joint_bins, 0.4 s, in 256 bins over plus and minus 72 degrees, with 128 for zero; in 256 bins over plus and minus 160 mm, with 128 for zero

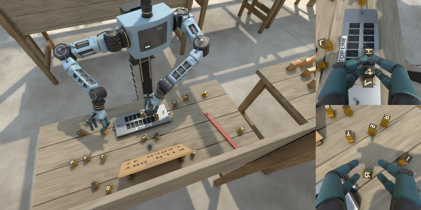R joints 101 112 -122 126 -140 64 -14, 365 -526 946, 37 -40 -84, -73 -69 0, 42, tips 19 -29 131, 19 29 131, -19 29 131, -19 -29 131. L joints 85 -4 -107 76 -74 42 -121, 391 -212 939, -11 -53 -84, -98 21 0, 4, tips 19 12 128, 19 -8 127, -19 -19 131, -19 20 131. Torso joints 761. Base. Camera 882 -415 1791, -48 27 -84, 51 86 -1

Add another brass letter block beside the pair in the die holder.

128 128 127 128 128 128 129 96 128 128 128 128 128 128 128 128 128 128 128 128 125 129 128 127 128 127 124 9 128 128 128 128 128 128 128 128 128 128 128 128 128 128 128 128
